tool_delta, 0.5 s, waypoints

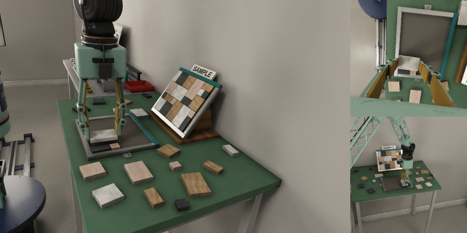R -188 325 645, -1 100 2, 90 0 44, 76. Base. Camera 384, 3 38 92, 100 -8 0

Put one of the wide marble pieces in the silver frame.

R497500500500498495496 B500500500
